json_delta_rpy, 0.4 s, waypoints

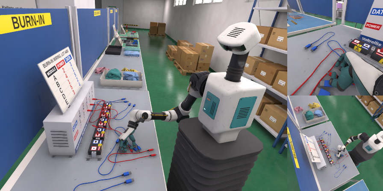R 398 -195 856, -11 53 -84, 98 20 0, 10, tips 19 30 105, 18 65 108, 6 44 74, -10 41 66, -21 39 60. Base. Camera 607 555 1619, -31 -84 -44, -95 31 8

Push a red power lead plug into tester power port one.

{"arm": {"position": {"x": 14.9, "y": 2.8, "z": -7.2}, "rotation": {"roll": 0.0, "pitch": 0.1, "yaw": 0.0}, "grip": 0.13, "thumb": {"thumb_x": -2.0, "thumb_y": -2.0, "thumb_z": 3.0}, "index": {"index_x": 0.0, "index_y": 0.1, "index_z": 0.0}, "middle": {"middle_x": 0.0, "middle_y": 0.1, "middle_z": 0.1}, "little": {"little_x": 0.5, "little_y": 0.1, "little_z": -0.7}}, "base": {"forward": -0.1, "left": -0.1, "turn_left": 0.0}}
